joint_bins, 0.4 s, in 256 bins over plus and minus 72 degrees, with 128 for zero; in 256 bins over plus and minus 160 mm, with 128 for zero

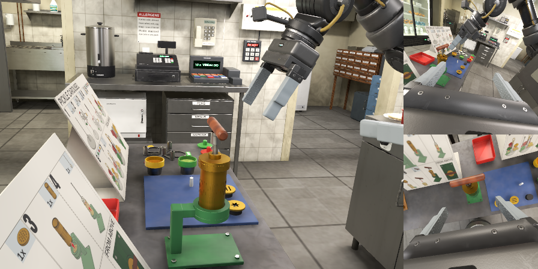R joints 131 16 -116 119 -68 2 17, 536 -145 305, 47 -6 -88, -14 -99 0, 110. L joints 46 44 -29 127 -50 15 -97, 447 83 329, 7 -99 -15, -99 -8 8, 110. Torso joints 795. Camera 836 415 431, -31 -90 -29, -95 31 5

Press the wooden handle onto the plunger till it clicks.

done
